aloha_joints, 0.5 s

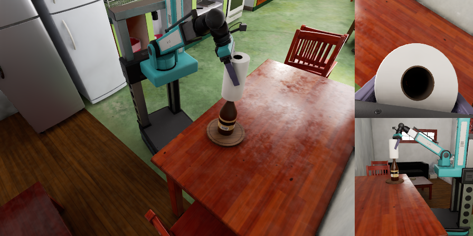R joints 1 122 75 18 -101 143, 644 66 1175, 34 29 -89, 67 -74 1, 98. Torso joints 578. Camera 1172 -548 1711, -61 34 -72, 53 85 -5
[0.025, 2.131, 0.075, 0.312, -1.767, 2.502, 0.77, 0.578]

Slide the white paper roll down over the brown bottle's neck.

[0.020, 2.090, 0.066, 0.300, -1.739, 2.492, 0.76, 0.578]
